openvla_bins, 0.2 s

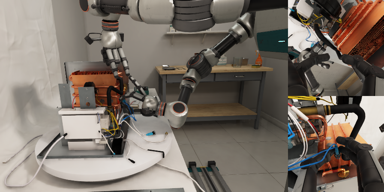R -86 21 822, -96 -20 19, 15 -95 -27, 5, tips 0 -11 145, 23 9 146, 0 12 147, -23 100 131. L -136 -115 762, -9 85 51, -54 -47 69, 23, tips 0 21 129, 23 -103 129, 0 -20 131, -23 -102 129. Base. Camera 475, -3 -97 -26

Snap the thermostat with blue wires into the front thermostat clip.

130 128 128 129 112 121 5 128 128 128 128 128 128 128 128 128 128 128 128 128 128 128 128 128 128 48 128 128 128 128 128 128 128 128 128 128 128 128 128 128 128
